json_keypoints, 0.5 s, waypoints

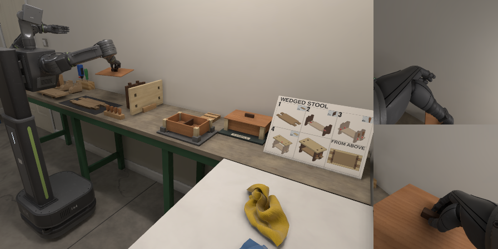R 602 -77 262, 16 37 -91, 96 16 24, 10, tips 13 30 104, 18 52 106, 3 53 105, -8 34 55, -18 33 50. L 436 251 564, 38 -92 -9, -92 -39 1, 81, tips 13 10 103, 18 -89 104, 3 -89 105, -11 -90 102, -24 -88 86. Base. Camera -692 -1652 617, 76 52 -39, 56 -83 0
{"right": {"points": [582.1, -121.3, 372.2, 587.5, -79.4, 258.9, 615.9, -74.6, 265.9], "thumb": [13.3, 30.5, 103.7], "index": [18.4, 52.5, 106.1], "middle": [2.8, 52.9, 105.4], "ring": [-8.3, 33.5, 55.4], "little": [-18.1, 33.0, 49.8]}, "left": {"points": [390.1, 361.8, 574.1, 389.7, 232.1, 564.2, 482.6, 270.8, 563.4], "thumb": [12.7, 10.3, 103.3], "index": [17.8, -89.0, 104.3], "middle": [3.3, -89.5, 105.3], "ring": [-10.6, -90.1, 102.1], "little": [-23.6, -87.9, 85.7]}, "base": [0.0, 0.0, 0.000]}

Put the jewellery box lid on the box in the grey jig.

{"right": {"points": [533.6, -232.1, 431.9, 550.7, -185.0, 322.4, 569.0, -180.3, 329.1], "thumb": [14.8, 42.6, 99.3], "index": [17.9, 45.9, 104.2], "middle": [3.0, 49.3, 104.0], "ring": [-8.3, 33.7, 55.9], "little": [-18.3, 33.2, 49.7]}, "left": {"points": [389.5, 360.9, 574.3, 389.2, 231.2, 564.4, 482.0, 270.1, 563.4]}}
